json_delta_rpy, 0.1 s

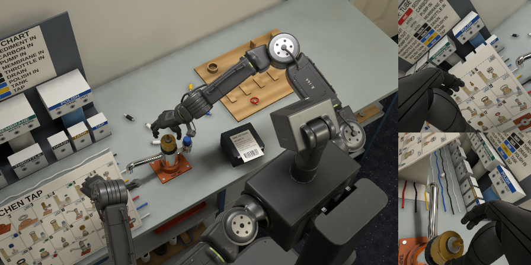R 492 111 199, 0 1 -100, 77 64 0, 59, tips 13 4 105, 20 75 105, 5 74 106, -8 34 55, -18 33 50. L 394 410 301, 0 0 -100, -100 0 0, 81, tips 13 10 103, 18 -89 104, 3 -90 105, -11 -90 102, -24 -88 86. Base. Camera -263 628 1597, 42 -36 -83, -65 -76 1

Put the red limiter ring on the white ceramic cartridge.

{"right": {"position": {"x": 0.0, "y": 0.2, "z": 0.5}}}
